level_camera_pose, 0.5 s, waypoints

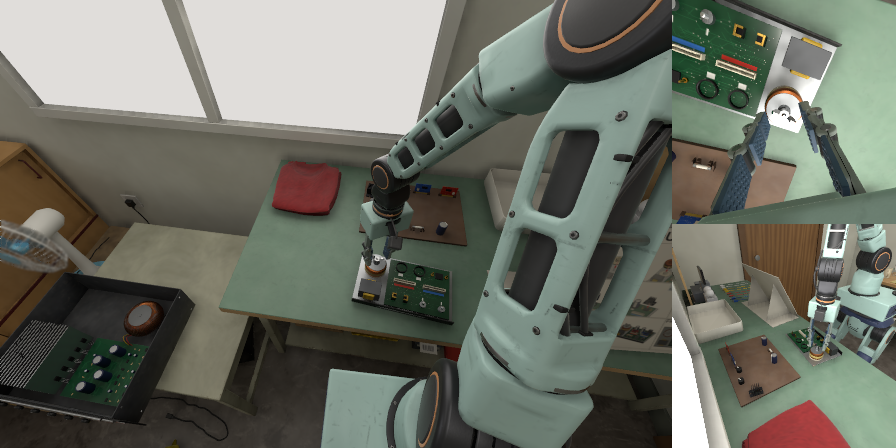R 107 620 397, 0 100 0, -94 0 -35, 43. Base. Camera 697, 0 78 63, 100 0 0
R527655349500600500406500465043 B500500500

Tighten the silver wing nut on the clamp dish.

R527656349500600500407500464003
